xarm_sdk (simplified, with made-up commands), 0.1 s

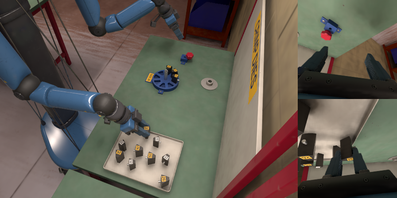R 569 -80 58, 53 30 -79, -49 87 0, 29. L 458 500 145, 42 32 -85, -60 80 0, 94. Camera 788 -462 800, -30 56 -78, 88 47 0
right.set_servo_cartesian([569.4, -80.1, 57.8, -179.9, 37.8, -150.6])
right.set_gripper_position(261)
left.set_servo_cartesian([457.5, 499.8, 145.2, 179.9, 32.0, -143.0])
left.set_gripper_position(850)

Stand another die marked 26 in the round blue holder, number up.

right.set_servo_cartesian([565.4, -67.9, 81.5, -179.9, 38.0, -149.6])
right.set_gripper_position(0)
left.set_servo_cartesian([457.2, 499.9, 145.4, 179.9, 32.0, -143.0])
